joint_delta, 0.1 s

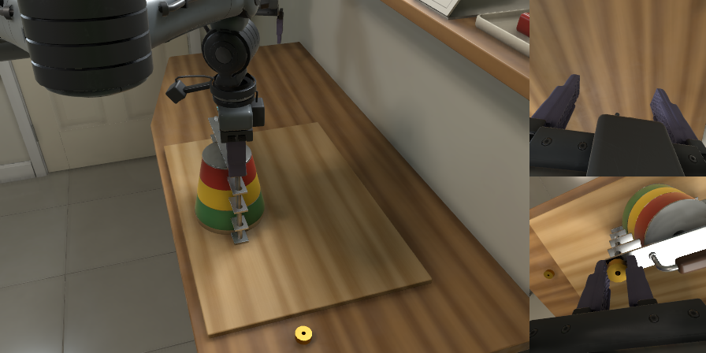R joints 116 72 -120 132 -81 2 160, 343 -343 191, 0 0 -100, 21 98 0, 24. L joints 38 6 6 72 1 -110 55, 616 336 119, 0 0 -100, 91 -42 0, 94. Torso joints 656. Base. Camera 172 -986 673, 26 75 -61, 95 -32 0

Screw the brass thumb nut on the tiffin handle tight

R498498502498500500522515 B500500500
